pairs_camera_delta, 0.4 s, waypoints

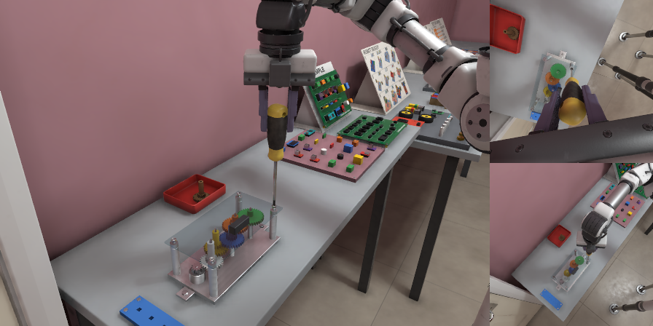R 55 -68 639, 0 88 47, 100 2 -5, 33. Base. Camera 1275, 1 -90 -44

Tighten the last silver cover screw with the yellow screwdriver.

position x=-1 y=+1 z=+1 rotation rx=+0.0 ry=+51.0 rz=+25.9 grip=-9 | base forward=-1 left=+0 turn_left=+0.0
